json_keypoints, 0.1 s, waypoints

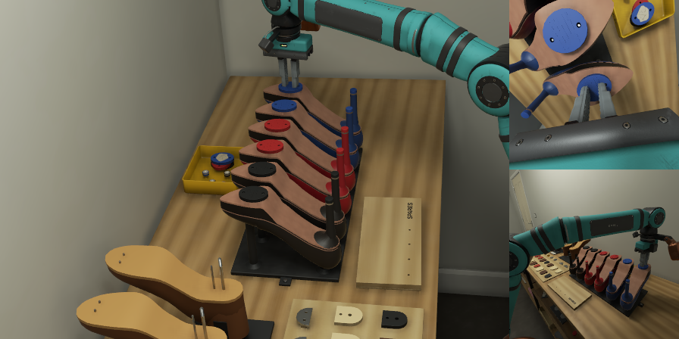R 812 -269 212, 0 0 -100, 100 -7 0, 16. Base. Camera 216 1468 1174, 32 -77 -55, -94 -33 -8
{"arm": {"points": [812.6, -269.6, 331.7, 794.4, -268.3, 211.8, 830.1, -270.7, 211.7]}, "base": [0.0, 0.0, 0.000]}

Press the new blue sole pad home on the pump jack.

{"arm": {"points": [812.3, -268.2, 319.5, 794.1, -267.5, 199.6, 829.4, -269.6, 199.5]}, "base": [0.8, 0.0, 0.000]}
